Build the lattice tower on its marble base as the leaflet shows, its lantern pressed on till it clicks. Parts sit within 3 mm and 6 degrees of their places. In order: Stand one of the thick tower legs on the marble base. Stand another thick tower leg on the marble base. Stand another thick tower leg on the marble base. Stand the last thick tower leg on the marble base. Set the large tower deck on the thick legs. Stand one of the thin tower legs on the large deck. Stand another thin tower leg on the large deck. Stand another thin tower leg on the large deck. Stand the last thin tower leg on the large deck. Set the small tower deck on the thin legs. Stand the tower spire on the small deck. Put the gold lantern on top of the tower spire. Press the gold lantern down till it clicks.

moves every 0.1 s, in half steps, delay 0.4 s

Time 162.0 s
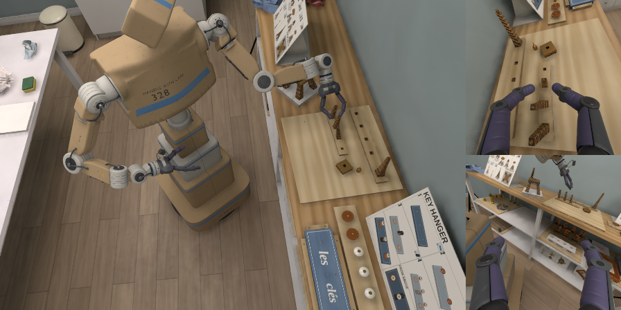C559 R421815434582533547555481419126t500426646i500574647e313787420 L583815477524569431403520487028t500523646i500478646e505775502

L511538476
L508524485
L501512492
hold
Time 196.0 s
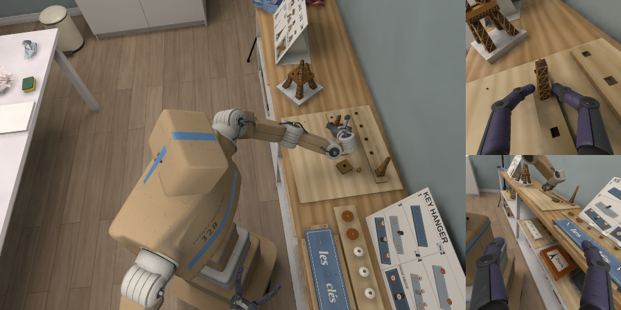C559 R492815306548533581587481455126t500426646i500574647e404787241 L589835481502559581598515487028t500522646i500478647e526780434

Lt500495500i500506500
Lt500495500i500506500
Lt500495498i500509496
Lt500486493i500523488
L498496499t500477487i500535478
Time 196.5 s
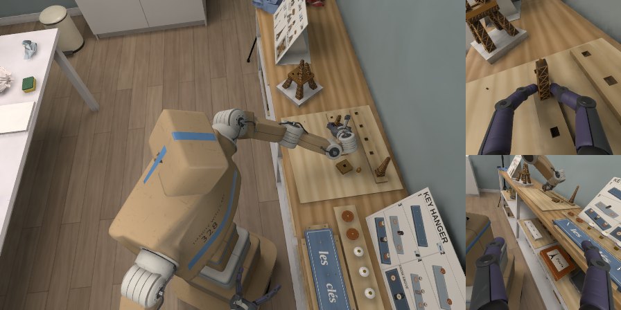C559 R492815306548533581587481455126t500426646i500574647e404787241 L589835481502559581598515487017t500517646i500484647e526780434

L498486499t500475486i500536477
L496472499t500475487i500537478
L498452499
L497430501
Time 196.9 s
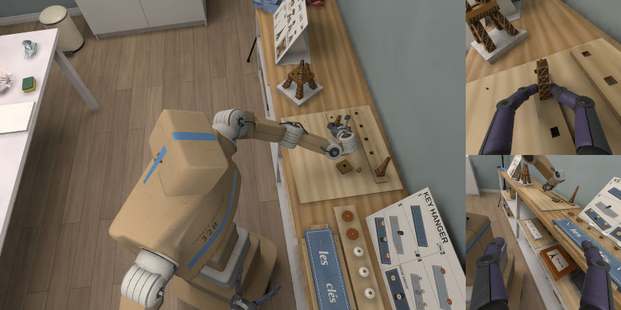C559 R492815306548533581587481455126t500426646i500574647e404787241 L589835481502559581598515487012t500515645i500486646e526780434

L499412502500502500500i500537477
L500404504500508500500
L503414510500518500500
L507438516502528501500
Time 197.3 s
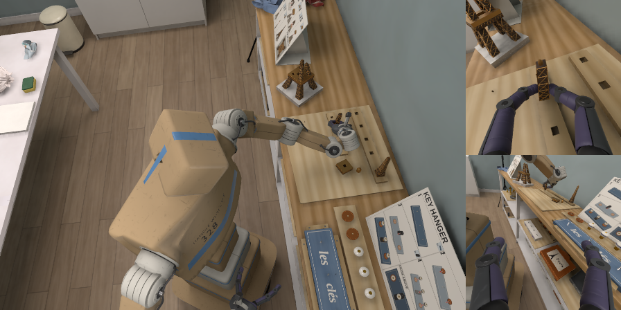C559 R492815306548533581587481455126t500426646i500574647e404787241 L589826481503559581598514486011t500514645i500486646e526778440

L512454518502536501500
L514458518502538501500
L514460518502540501500
L515462517502540501500
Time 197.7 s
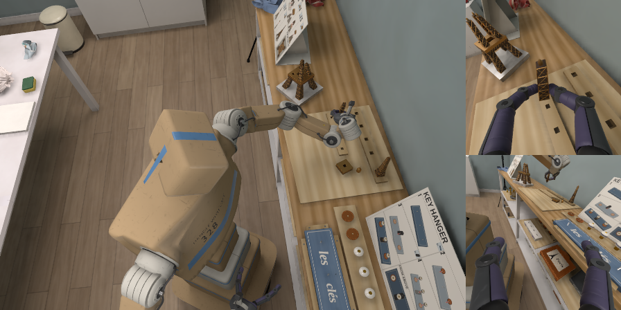C559 R492815306548533581587481455126t500426646i500574647e404786241 L591810483513559580595514474011t500514645i500486646e524770454

L515460517503540499500
L515460517503538499500
L514460518503538499500
L514460520503538499500
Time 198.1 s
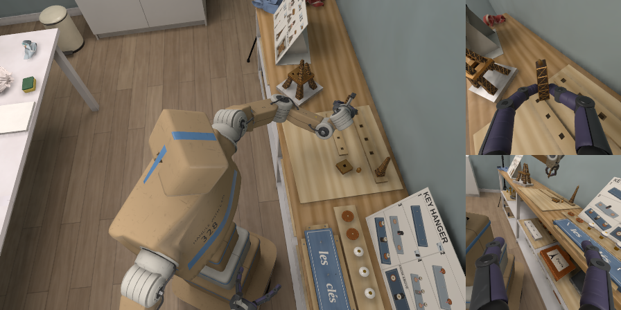C559 R492815306548533581587481455126t500426646i500574647e404787241 L595802486535559573584515447011t500514645i500486646e516772461

L513458522503540499500
L513458522503540499500e507542421
L513460522503540497500e529522419
L514462520503538497500e553498424
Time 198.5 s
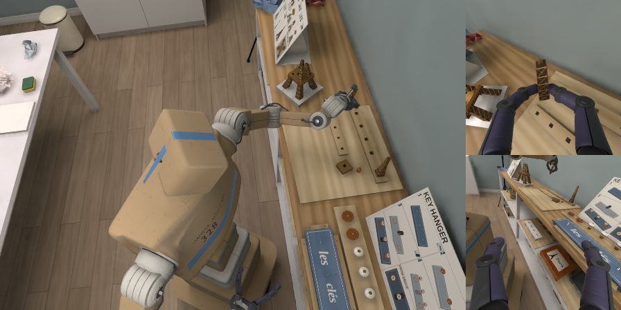C559 R492815306548533581587481455126t500426646i500574647e404787241 L599795490554559560565516426011t500514645i500486646e508784455

L512466518501536498500e564478439
L511470515500532500500e562464462
L506476511500522500500
L500486504501510498500
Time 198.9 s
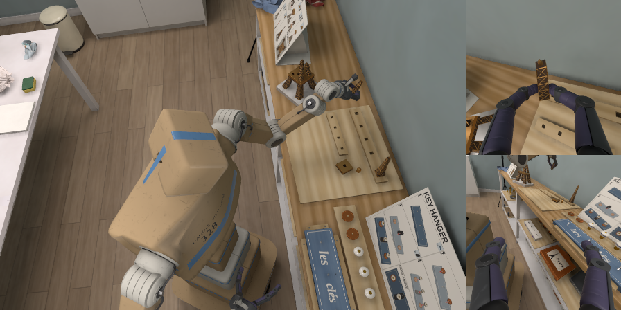C559 R492815306548533581587481455126t500426646i500574647e404787241 L603787494569558543542516411011t500514645i500486646e514789438

hold
hold
hold
L498496499 B498501504
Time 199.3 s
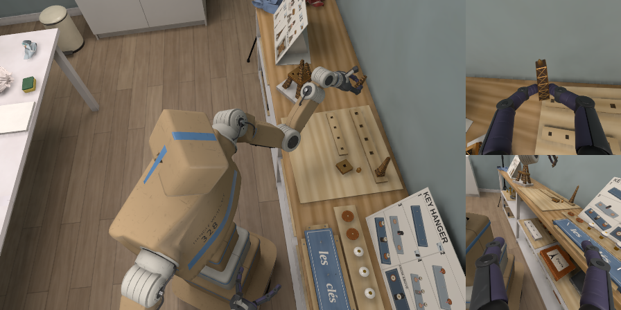C559 R492815306548533581587481455126t500426646i500574647e404787241 L605783496576558531526516405011t500514645i500486646e524783433

B490503518
L496496500500500500500 B480506535
B472509550
B466510559
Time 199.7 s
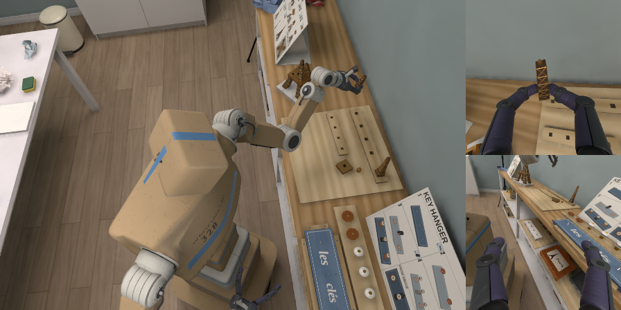C559 R492815306548533581588481456126t500426646i500574647e404787241 L605783496576557531527517405011t500514645i500486646e523783433

B464510563
B468509555
B474508545
B484506528
